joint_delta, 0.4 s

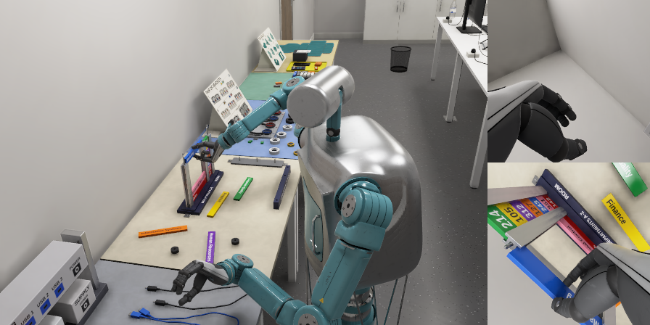R joints 55 103 -68 123 27 -41 -99, 477 -554 222, 93 -36 -1, -1 -1 -100, 11, tips 17 29 124, 16 65 125, 7 45 62. L joints 35 21 -57 100 94 98 -102, 542 236 221, 70 70 -17, -13 -12 -98, 32, tips 14 -23 125, 21 -70 125, 4 -70 125. Torso joints 264. Base. Camera 445 1057 1005, -9 -88 -47, -99 13 -6

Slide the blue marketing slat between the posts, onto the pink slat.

R490476463483429509554489t502518494i503482494m500500500 L500500500500500500500501t500500500i500500500m500500500 B500500500
